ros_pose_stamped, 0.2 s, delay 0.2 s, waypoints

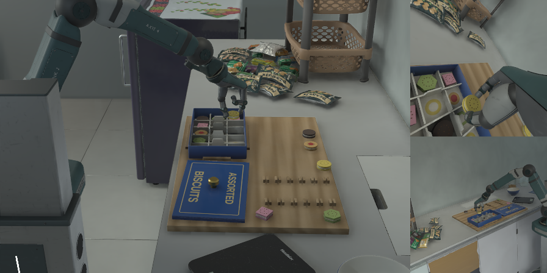R 340 -510 96, -2 -2 -100, 49 -87 1, 18, tips 15 24 124, 16 71 125, 6 43 71. Base. Camera -1228 -470 783, 90 3 -44, 2 -100 -1
pose: {position: {x: 0.3404, y: -0.5102, z: 0.0960}, orientation: {x: 0.967, y: 0.253, z: -0.011, w: 0.006}}
gripper: {position: 0.0182}
thumb: {thumb_x: 0.0152, thumb_y: 0.0237, thumb_z: 0.1241}
index: {index_x: 0.0156, index_y: 0.0705, index_z: 0.1252}
middle: {middle_x: 0.0063, middle_y: 0.0431, middle_z: 0.0706}
base: {forward: 0.0000, left: 0.0000, turn_left: 0.000}

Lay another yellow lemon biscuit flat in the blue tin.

pose: {position: {x: 0.3744, y: -0.4666, z: 0.0740}, orientation: {x: 0.956, y: 0.294, z: -0.010, w: 0.003}}
gripper: {position: 0.0034}
thumb: {thumb_x: 0.0155, thumb_y: 0.0268, thumb_z: 0.1236}
index: {index_x: 0.0159, index_y: 0.0676, index_z: 0.1247}
middle: {middle_x: 0.0062, middle_y: 0.0431, middle_z: 0.0711}
base: {forward: 0.0008, left: 0.0000, turn_left: 0.001}
